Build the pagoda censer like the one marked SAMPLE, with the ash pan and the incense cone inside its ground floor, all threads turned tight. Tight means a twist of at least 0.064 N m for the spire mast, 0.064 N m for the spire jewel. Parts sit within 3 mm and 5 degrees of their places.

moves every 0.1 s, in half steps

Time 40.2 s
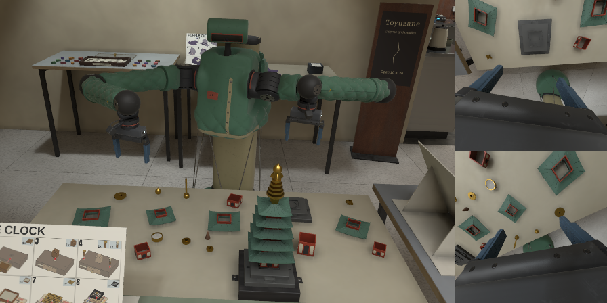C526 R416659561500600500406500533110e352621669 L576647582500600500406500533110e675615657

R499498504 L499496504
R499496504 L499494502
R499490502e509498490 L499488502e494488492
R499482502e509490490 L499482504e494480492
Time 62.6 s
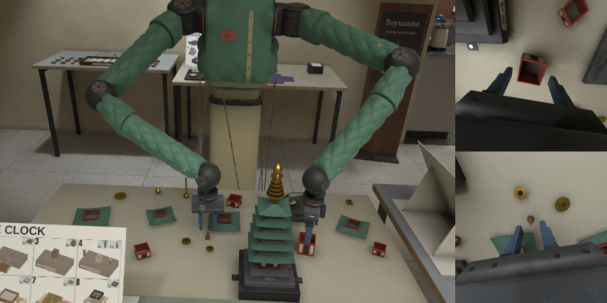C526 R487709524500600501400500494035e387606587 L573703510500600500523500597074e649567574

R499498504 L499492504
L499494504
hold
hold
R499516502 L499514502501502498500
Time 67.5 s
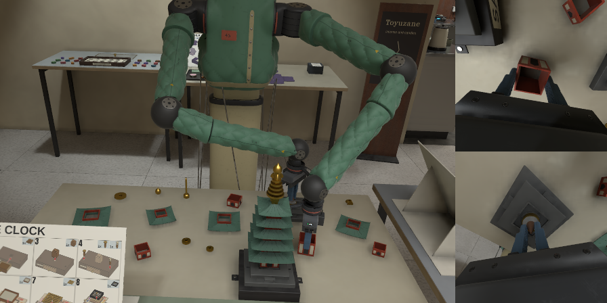C526 R569705569500600501434501425015e448615572 L574711511500600500524500597055e647572573

R499508502498500499500
R499506502
R497502501
hold
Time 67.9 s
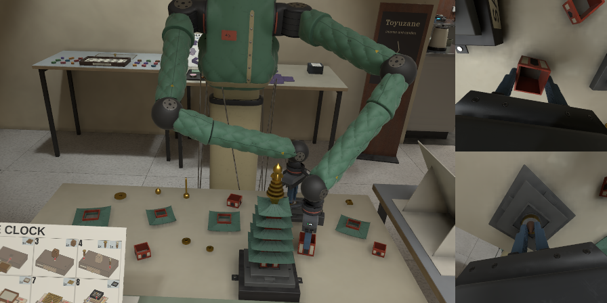C526 R569707569500600500434500425015e448615573 L574711511500600500524500597055e647572573

hold
R499496502
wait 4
R497498501500500500513
hold
hold
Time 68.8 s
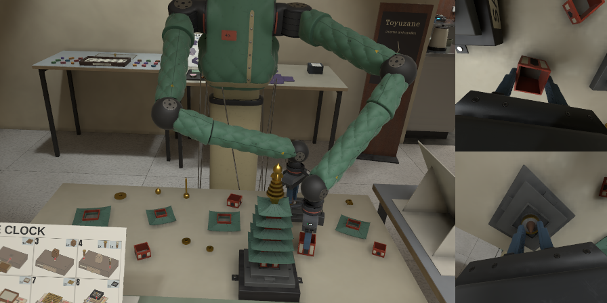C526 R569707569500600500434500425028e448615573 L574711511500600500524500597055e647572573

R499496504
R499486504
R497466501
R487454502 L499488504
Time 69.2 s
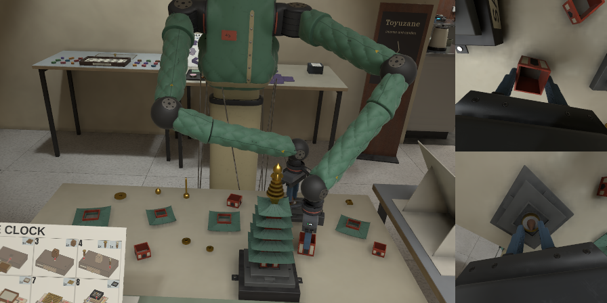C526 R569704569500600500434500425028e448614572 L574711511500600500524500597055e647572573

R465458505500498500500 L498474508
R434468508500496500540e441478493 L497460522
R398478509500492500540e410474498 L494450551498496499500
R376488512500486500540e391474506 L491446579496494499500
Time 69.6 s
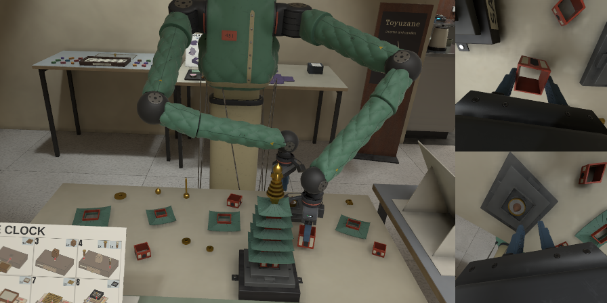C526 R555697570500600500436500423028e433609570 L573704516500600499523501597055e651567575

R371496515500484500540e388476514 L490448600499492497500e543486529
R372498513500482500540e391474519 L492448609499490497500e553508543
R374500512502482501540e391470523 L493450611497490497500
R372502511502482501540e393468530 L492450613497490497500
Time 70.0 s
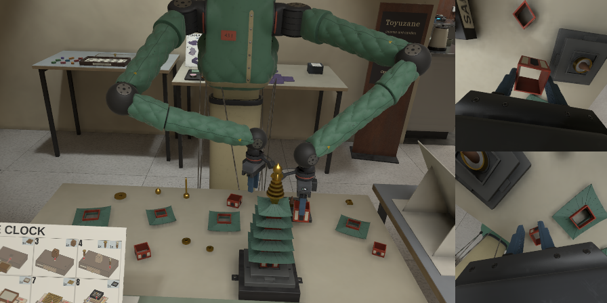C526 R527697573501600500447500415029e407602575 L572693539503600496516503599055e664564584

R373502509500482500540e394466535 L491450613499490497500
R369504508499480502525e397462538 L489456610499490497500
R368502505499480502500e400460543 L490466602499490497500
R367502501502482501500e402458550 L492484582
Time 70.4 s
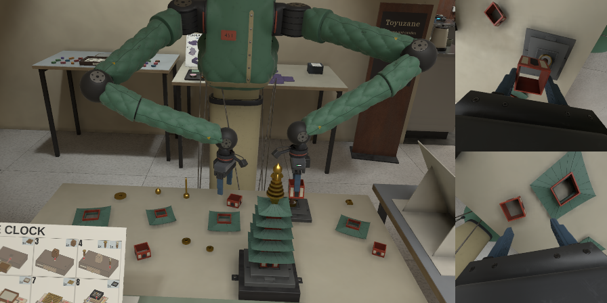C526 R502698574500600499459500409076e382594584 L570685560504600494509505599055e671562591

R368504499502482501500e405456553 L495512553500496500500
R369504495500482500500e412456556 L498538527500498500500
R371502489500482500500e418456557 L499558510
R370502487500480500500e424454559 L499558504
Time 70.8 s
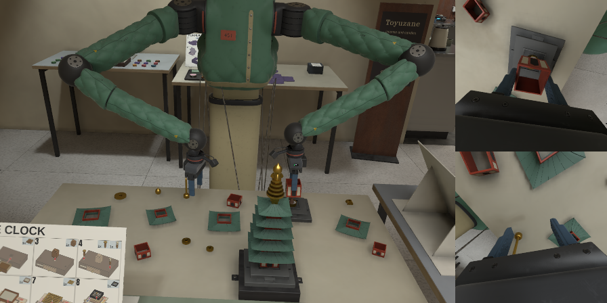C526 R470699573501600500473500404076e361584597 L569692570505600495507505600055e670568591

R368502484499480502500 L499544502
R371500481499482502500 L499522502
R373502482500482500500e446460556 L499506502
R375502476500482500500
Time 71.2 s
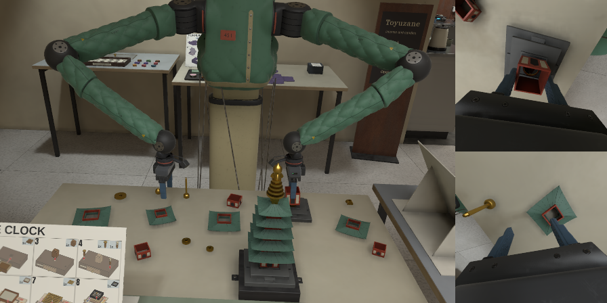C526 R441700568501600500488500401076e346574612 L569699570505600494507505600055e669572591

R375502472500482500500
R374502467500482500500
R374502467499480502500e473476537
R376502466499480502500e481476527
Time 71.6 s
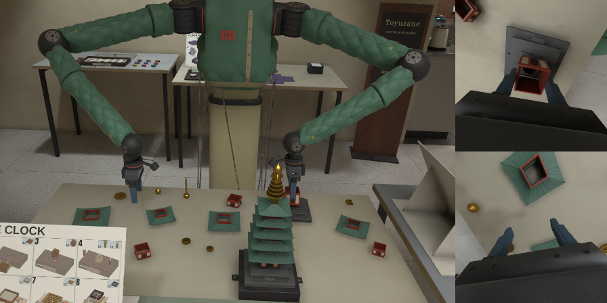C526 R413701561501600500503500400076e336567624 L569699570505600494507505600055e668572590

R376500466499482502500e483480526
R382500468500484500500
R386504469500488500500
R401506474499492502500
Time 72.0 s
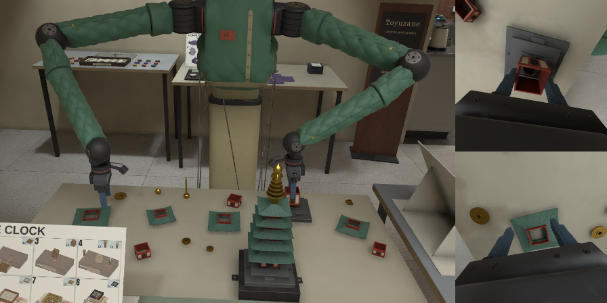C526 R386702553501600500515500401076e332563632 L569699570505600494507505600055e668572590

R422510481
R451516488499498502500e507506485
R479522493e512510477
R499520497e514514475
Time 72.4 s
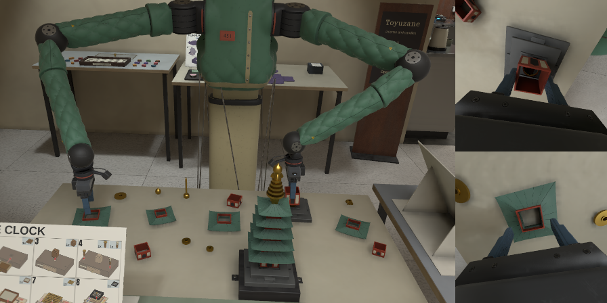C526 R374706550500600500517500401076e332564633 L569699570505600495507505600055e669572591

R503510503
hold
hold
hold
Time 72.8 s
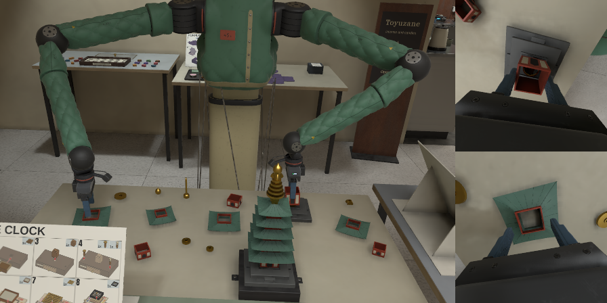C526 R374708550500600500517500401076e332565632 L569699570505600495507505600055e668572590

hold
hold
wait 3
R503494503 L503498503
hold
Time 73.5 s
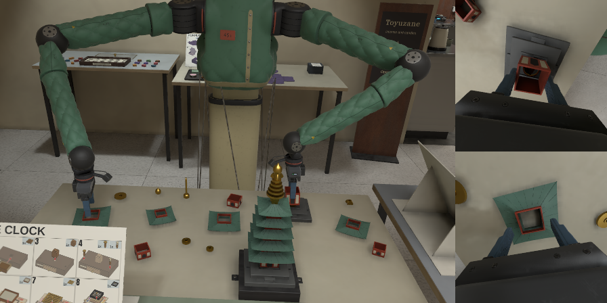C526 R374708550500600500517500401076e332565632 L569699570505600495507505600055e669572591

R504496501
hold
L502496501
hold
R501496503
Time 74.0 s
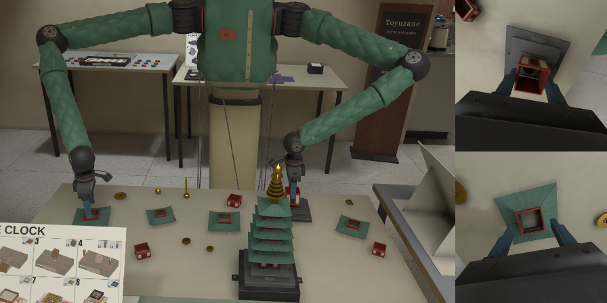C526 R375708550500600500517500401076e332565632 L569699570505600494507505600055e669572591

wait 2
R501498503 L501498503
R501502503 L501504503
R501506503 L504506501
R501508503 L504506501
